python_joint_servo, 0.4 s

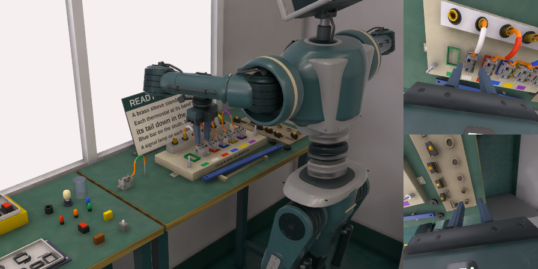R joints 69 83 -80 113 -97 81 -149, 370 -402 127, 0 -1 -100, 0 -100 1, 31. L joints 88 21 -107 95 -94 72 -105, 440 55 88, 0 0 -100, 0 -100 0, 37. Torso joints 494. Base. Camera -692 1211 849, 64 -65 -42, -71 -70 0
right.servo_j([1.198, 1.449, -1.396, 1.978, -1.696, 1.409, -2.604])
right.gripper.move(0.031)
left.servo_j([1.541, 0.375, -1.874, 1.666, -1.633, 1.261, -1.838])
left.gripper.move(0.037)
torso.move(0.494)
base.move(0.000, 0.000, 0.000)

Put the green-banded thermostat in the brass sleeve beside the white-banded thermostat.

right.servo_j([1.201, 1.449, -1.394, 1.980, -1.695, 1.414, -2.602])
left.servo_j([1.651, 0.443, -1.835, 1.729, -1.538, 1.332, -1.589])
left.gripper.move(0.041)
torso.move(0.493)
